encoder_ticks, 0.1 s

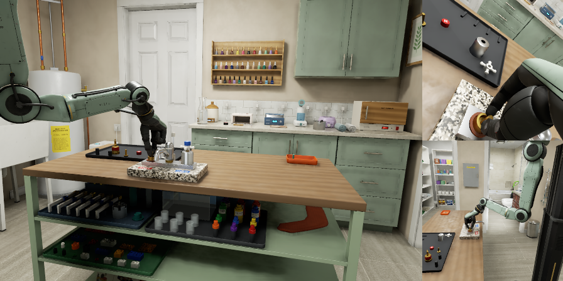R joints 25 -2 104 20 -70 -33, 533 -126 909, 0 0 -100, 99 10 0, 0, tips 19 44 148, 22 70 150, 9 54 76, -13 51 68. Torso joints 796. Base. Camera -340 -804 1143, 89 42 -17, 43 -90 2
2338,2030,3229,2271,1247,1678,0,19,44,148,22,70,150,9,54,76,-13,51,68,796,0,0,2048

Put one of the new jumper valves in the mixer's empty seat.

2339,2031,3229,2275,1244,1671,0,19,43,148,22,71,150,8,55,76,-13,50,67,796,0,0,2048
